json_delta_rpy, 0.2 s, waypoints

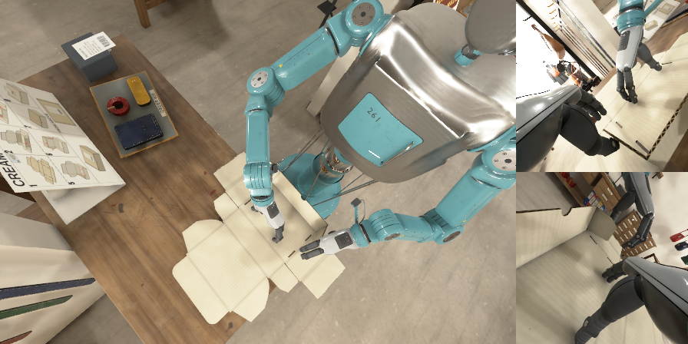R 521 -33 16, 16 -1 -99, 7 100 0, 96, tips 15 -12 123, 21 106 124, 4 106 126. L 482 115 61, 32 -12 -94, -88 33 -34, 47, tips 15 -15 125, 21 -77 125, 4 -77 125. Base. Camera 722 -53 822, -35 -14 -93, -71 69 16

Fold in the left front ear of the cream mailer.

{"right": {"position": {"x": -2.2, "y": -5.1, "z": -10.4}, "rotation": {"roll": -2.3, "pitch": 1.0, "yaw": -0.1}, "grip": 0.92, "thumb": {"thumb_x": 0.1, "thumb_y": 0.1, "thumb_z": 0.0}, "index": {"index_x": 0.0, "index_y": 0.8, "index_z": 0.3}, "middle": {"middle_x": 2.0, "middle_y": -9.5, "middle_z": 2.5}}, "left": {"position": {"x": 1.1, "y": -22.6, "z": 2.3}, "rotation": {"roll": 0.2, "pitch": -0.4, "yaw": 2.9}, "grip": 0.48, "thumb": {"thumb_x": -0.5, "thumb_y": -1.9, "thumb_z": -1.0}, "index": {"index_x": 0.0, "index_y": -0.5, "index_z": 0.0}}, "base": {"forward": 0.1, "left": 0.0, "turn_left": 0.0}}
